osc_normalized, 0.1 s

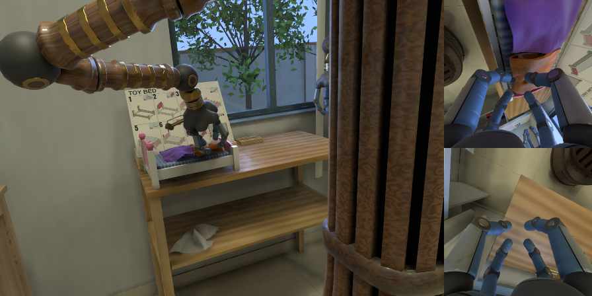R 635 -437 910, 0 0 -100, 37 93 0, 44, tips 0 -32 179, 32 0 179, 0 32 179, -31 0 179. L 565 172 878, 37 -36 -86, 76 65 6, 47, tips 0 33 179, 33 0 179, 0 -33 179, -33 0 179. Base. Camera -446 514 1144, 90 -34 -26, -37 -92 -8

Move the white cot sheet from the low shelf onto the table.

[0.000, 0.000, 0.000, 0.000, 0.000, 0.000, 0.55, 0.000, 0.000, 0.000, 0.000, 0.000, 0.000, 0.000, 0.000, 0.000, 0.000, 0.000, 0.000, -0.020, 0.001, 0.023, 0.004, 0.016, -0.007, 0.52, 0.000, 0.000, 0.000, 0.000, 0.000, 0.000, 0.000, 0.000, 0.000, 0.000, 0.000, 0.000, 0.000, 0.000, 0.000]
